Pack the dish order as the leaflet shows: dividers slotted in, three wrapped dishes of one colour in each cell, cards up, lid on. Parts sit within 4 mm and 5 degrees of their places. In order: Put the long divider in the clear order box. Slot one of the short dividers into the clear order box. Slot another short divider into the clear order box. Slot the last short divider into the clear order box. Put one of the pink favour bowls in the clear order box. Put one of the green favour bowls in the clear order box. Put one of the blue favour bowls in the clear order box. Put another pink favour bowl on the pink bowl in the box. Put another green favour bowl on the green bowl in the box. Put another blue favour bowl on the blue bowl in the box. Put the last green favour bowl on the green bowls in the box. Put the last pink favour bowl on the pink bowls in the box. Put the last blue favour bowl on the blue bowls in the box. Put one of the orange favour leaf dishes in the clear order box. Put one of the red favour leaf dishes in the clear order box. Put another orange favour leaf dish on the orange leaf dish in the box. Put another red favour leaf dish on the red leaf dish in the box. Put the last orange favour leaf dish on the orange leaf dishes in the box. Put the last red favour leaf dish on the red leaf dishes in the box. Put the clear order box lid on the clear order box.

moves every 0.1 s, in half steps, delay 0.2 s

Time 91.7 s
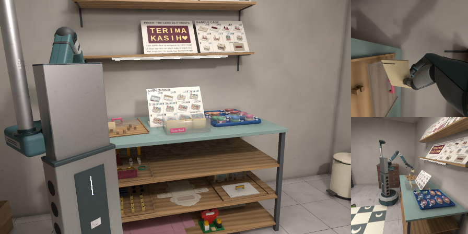C512 R366572680544574551431492572000t515540624i521551625m505553625e372466574

R396500512500480503500
R397502514500480500500
R396502512500480500500
R394502513501482502500
R394502513500482503500
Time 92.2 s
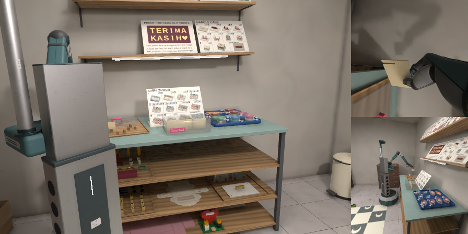C512 R336572684535574558419492559000t515540624i521551625m505553625e362470576

R394500513500482503500
R396500512500482500500
R403502512500484500500
R413500509500488503500
R436500506500490503500
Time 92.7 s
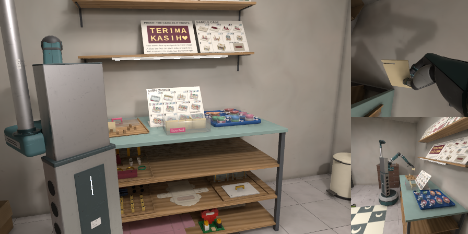C512 R309572687526574562412492547000t515540624i521551625m505553625e351476579

R460500503
R483500501501496502500
hold
hold
hold
